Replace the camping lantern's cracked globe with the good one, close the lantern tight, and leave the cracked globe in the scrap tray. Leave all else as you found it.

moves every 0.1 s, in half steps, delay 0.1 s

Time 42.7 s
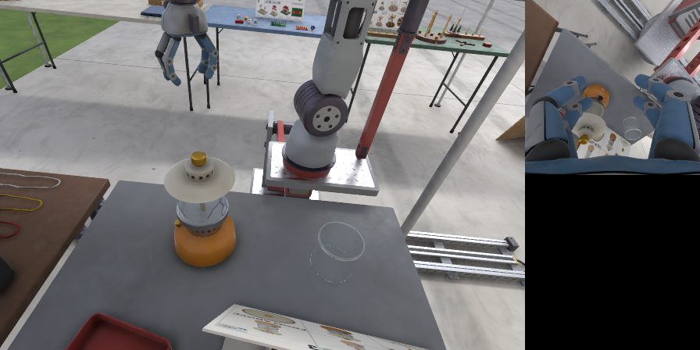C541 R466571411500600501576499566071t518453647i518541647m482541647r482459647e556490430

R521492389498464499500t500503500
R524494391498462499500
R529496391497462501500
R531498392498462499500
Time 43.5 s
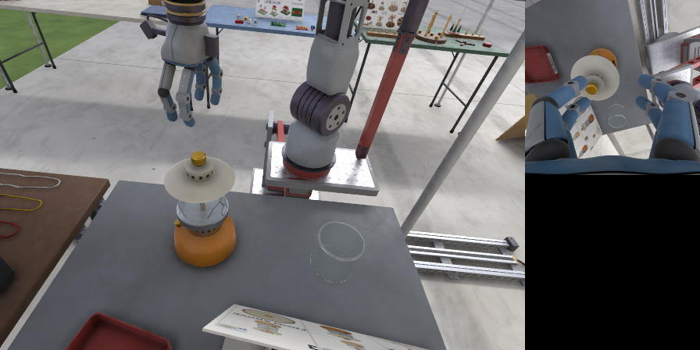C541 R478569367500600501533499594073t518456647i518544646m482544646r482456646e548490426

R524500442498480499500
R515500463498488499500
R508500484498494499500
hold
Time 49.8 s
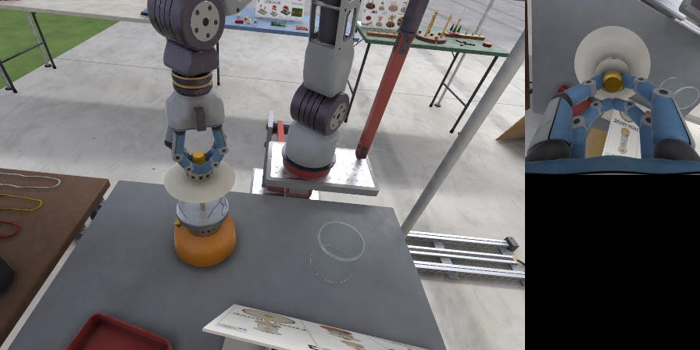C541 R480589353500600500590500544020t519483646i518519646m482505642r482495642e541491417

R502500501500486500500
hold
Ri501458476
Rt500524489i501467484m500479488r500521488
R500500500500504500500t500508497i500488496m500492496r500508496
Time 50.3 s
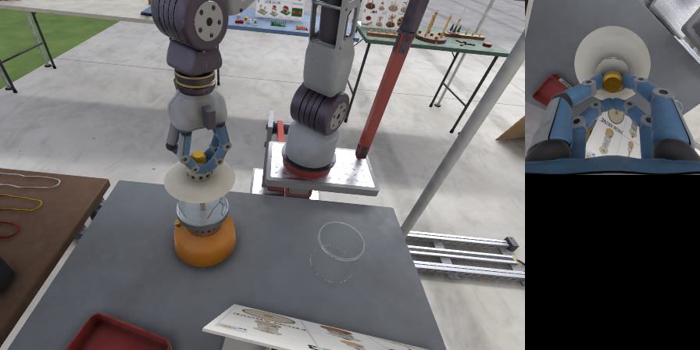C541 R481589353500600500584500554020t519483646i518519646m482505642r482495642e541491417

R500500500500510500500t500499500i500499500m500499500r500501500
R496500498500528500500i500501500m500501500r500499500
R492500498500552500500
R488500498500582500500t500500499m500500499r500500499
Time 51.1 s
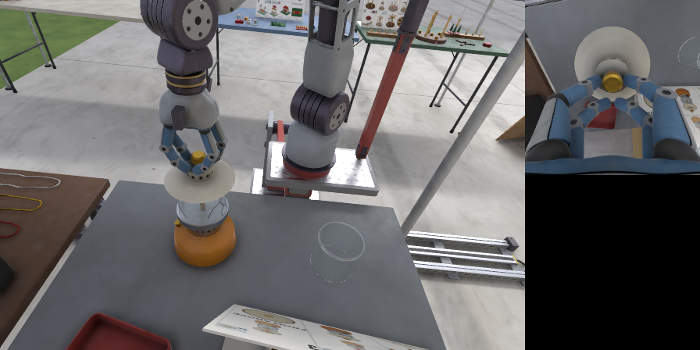C541 R477588353500600500592500461035t519474647i518526647m482515644r482485644e539491416

R485500510500618500500t499500500i500501500
R488500514500618500500t500502500i500498500m500505501r500495501
R492500516500620500500t500501500m500503501r500497501
R495500518500620500500
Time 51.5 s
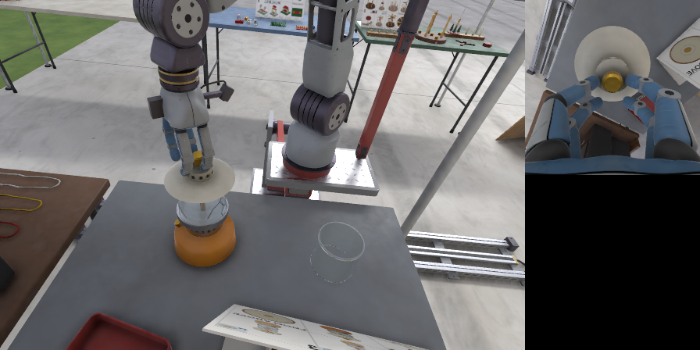C541 R474588356500600500533500406035t518475646i518526647m482524646r482476646e538491416

R498500517502620501500
R502500517502620501500m500501500
R507500517500620500500
R509500516500618500500
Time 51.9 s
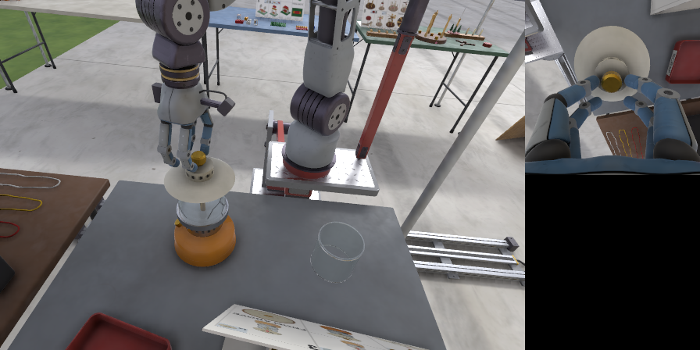C541 R475589360500600500451500413035t518475646i518525647m482525646r482475647e540491418

R513500514500618500500
R516500508500620500500
R517500507500620500500
R517500502500620500500
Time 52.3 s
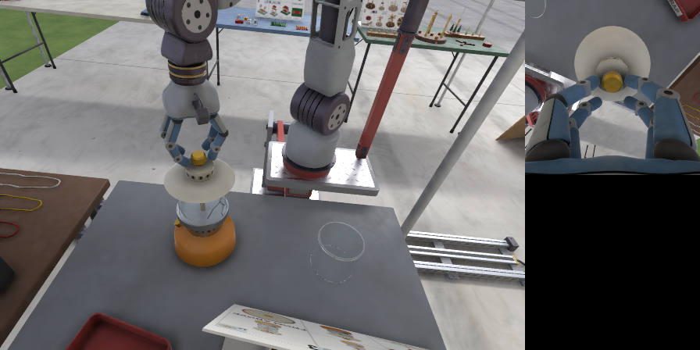C541 R478588362500600500403500478035t518475646i518525647m482525646r482475647e542490420

R518500500500620500500
R518500496500620500500
R515500492500618500500
R513500489500618500500
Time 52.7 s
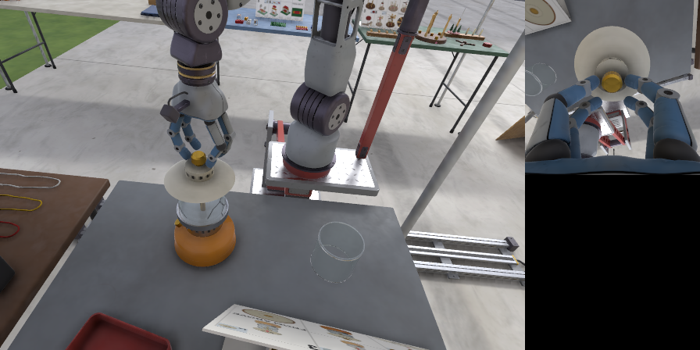C541 R481588361500600500418500557035t518475646i518525647m482525646r482475647e544490422

R512500486501620498500
R508500484501620498500
R505500482502616501500
R503500486502596501500
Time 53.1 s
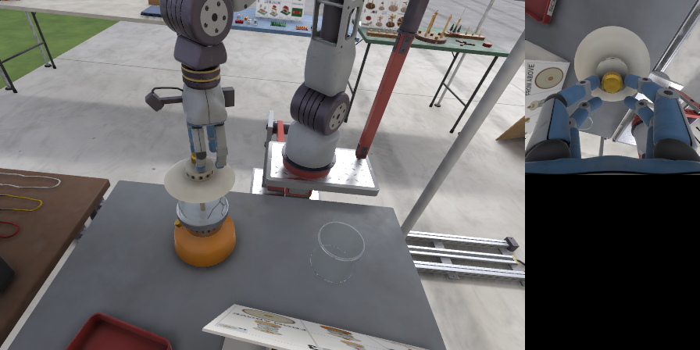C541 R483588358500600500487500599035t518475646i518525647m482525646r482475647e543490420

R501500489500570500500
R500500496500538500500
R499500497500514500500
hold
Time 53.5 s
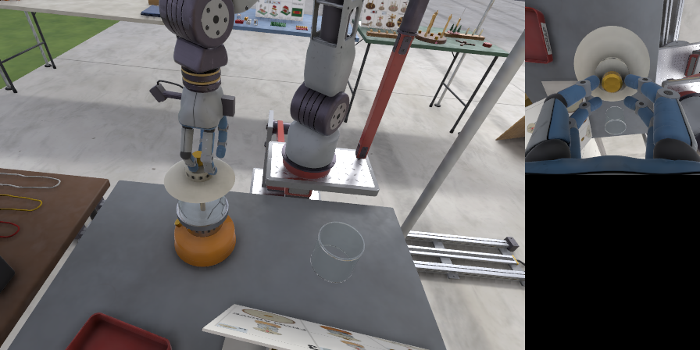C541 R483588356500600500520500598035t518475646i518525647m482525646r482475647e543490420

hold
Rt500501500i500498500m500499500r500502500
Rt500505500i500495500m500495500r500505500
Rt500508500m500492500
Rt500505500i500495500m500495500r500505500
Ri500495500m500495500r500505500
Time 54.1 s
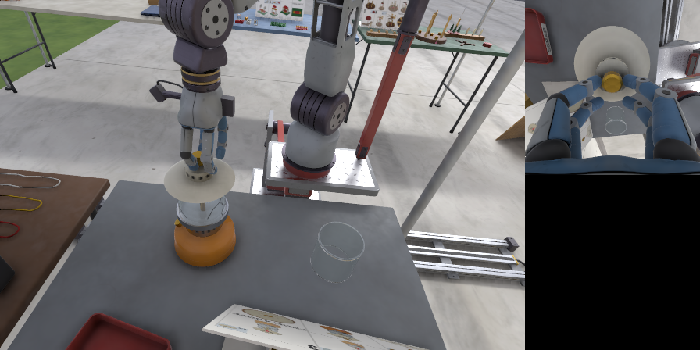C541 R483588356500600500520500598026t518480647i518521647m482520647r482479647e543490420

Ri500498500m500499500r500501500
Rt500508497i500490496m500490496r500509496
Rt500515494i500481492m500482492r500517492
R500500500500496500500t500519492i500475489m500478490r500521490
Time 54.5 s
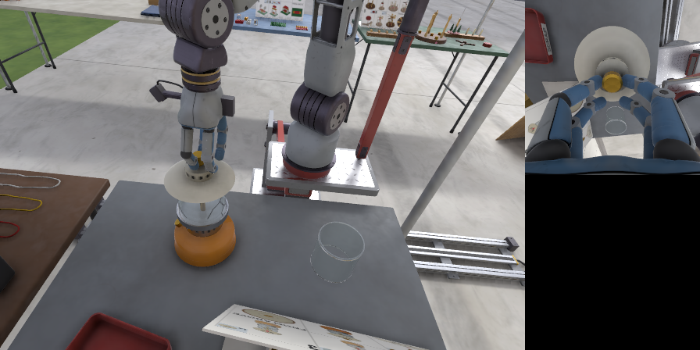C541 R483588356500600500520500598023t518481646i518520646m482513644r482486644e543490420

R500500504500478500500t500518493i500476490m500486494r500514494
R501498507500452500500t500518493i500475490m500490496r500511496
R500498513500420500500
R498500517500396500500
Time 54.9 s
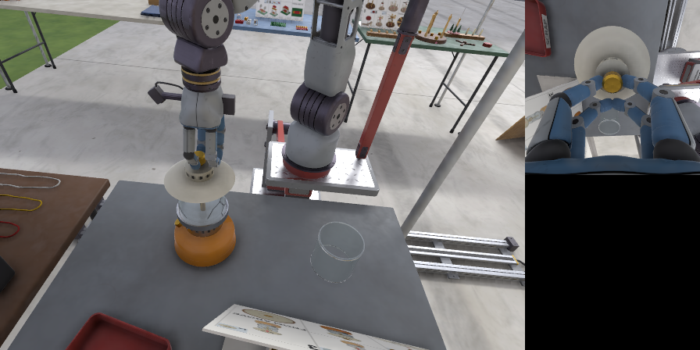C541 R483588357500600500497500600021t518482646i518519646m482505642r482494642e543490420

R493500517498384499500
R490500515498380499500
R486498513500380500500
R484498509500380500500
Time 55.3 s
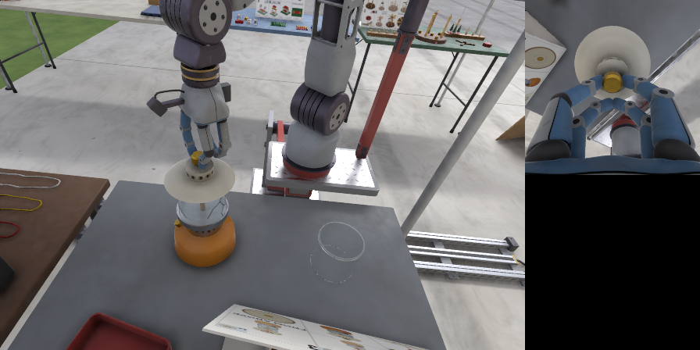C541 R482588361501600500426500567021t519482646i518519646m482506642r482494642e544490421

R483500507500378500500
R482500504498378499500
R482500500500380500500
R482500495500380500500
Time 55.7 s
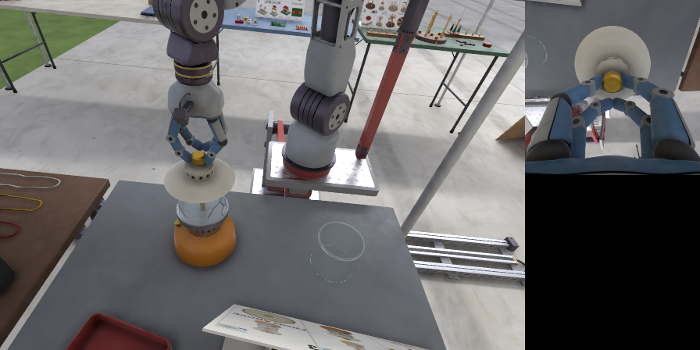C541 R478588362501600500401501489021t519482646i518519646m482506642r482494642e542490420

R484498492500380500500
R486498488498380499500
R488500484498380499500
R491500484498380499500
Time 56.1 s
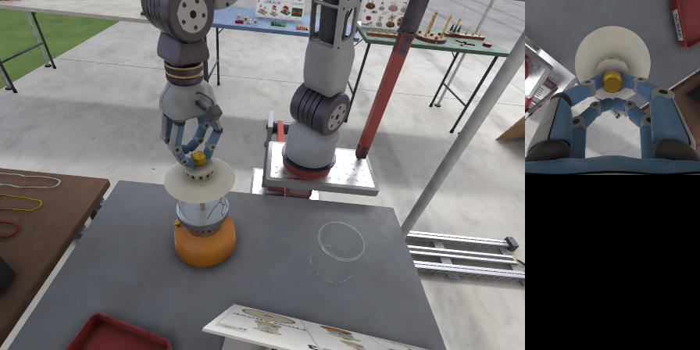C541 R475588360500600500442500418021t519482646i518519646m482506642r482494642e540491418

R496498482500380500500
R499500481500380500500
R503500481500378500500
R507500483498380499500
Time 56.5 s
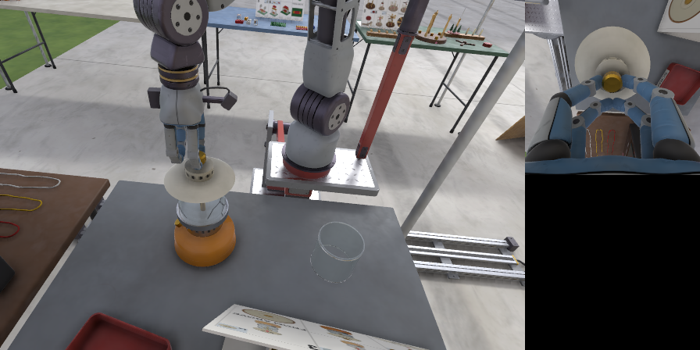C541 R474588356500600500523500403021t519482646i518519646m482506642r482494642e538491416

R510498485498380499500
R514498487500380500500
R516500491500380500500
R517500493500380500500
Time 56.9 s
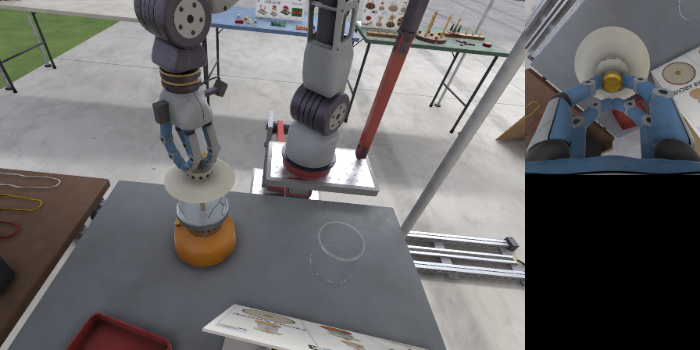C541 R476588353500600500588500452021t519482646i518519646m482506642r482494642e538491416

R519500499498380499500
R518498500498382499500
R514500503500402500500
R512500504500430500500
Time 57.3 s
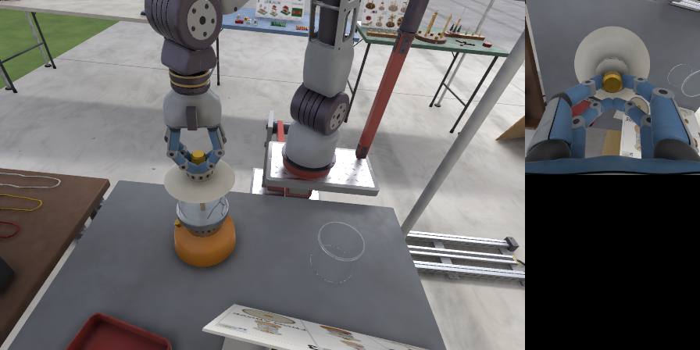C541 R480588353500600500595500532021t519482646i518519646m482506642r482494642e540491417

R505498503500462500500
hold
R500500500
R500500500500500500500
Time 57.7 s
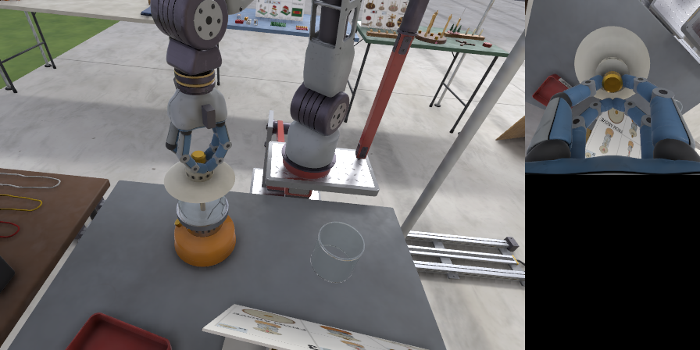C541 R481588354500600500584500554021t519482646i518519646m482506642r482494642e541491417

hold
Rt500514495i500481492m500492496r500508496
R500500500500504500500t500505499i500493498m500497499r500503499
R498500499500512500500t500499500i500501500m500501500r500499500
R496500498500528500500
R493500496500550500500m500501500r500499500
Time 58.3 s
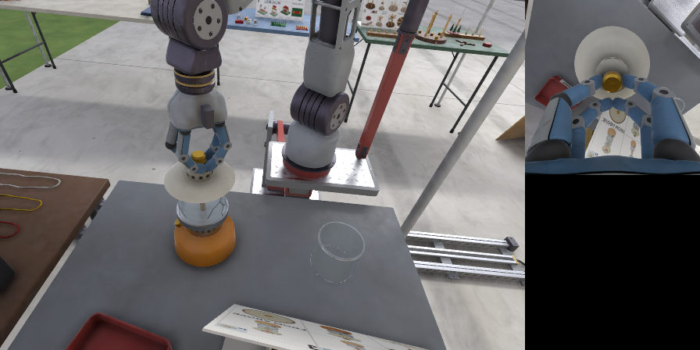C541 R481588353500600500589500546025t519480647i518521647m482507642r482493642e541491417

R488500496500580500500t500500499i500501500
R485500499500604500500t500498500i500502500m500503500r500497500
R483500502500616500500t500493500i500506500m500511502r500489502
R482500504500620500500i500505500m500514503r500486503
